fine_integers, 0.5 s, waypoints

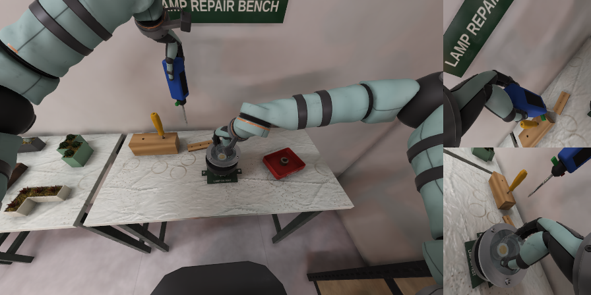R 489 -40 148, -1 0 -100, 84 55 -1, 49, tips 13 7 104, 18 69 106, 3 69 106. L 594 81 359, -2 2 -100, -99 14 2, 36, tips 4 -13 104, 19 -59 105, 5 -63 105. Base. Head -4 40. Camera 151 -6 536, 66 -6 -74, -8 -100 1
48866,-3996,14836,-14944,-27573,129,4893,1333,729,10435,1794,6854,10560,298,6910,10555,59424,8103,35903,20594,-23716,-472,3571,382,-1267,10360,1922,-5853,10513,499,-6343,10521,0,0,0,-770,6996

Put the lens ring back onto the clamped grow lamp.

49178,-3544,13300,-14956,-27595,65,3422,1338,1650,10353,1774,6339,10535,317,6513,10497,59359,7948,36036,20603,-23726,-424,2083,1382,-4567,9460,1727,-3870,9839,406,-5155,10105,-8,-22,1,-753,6994
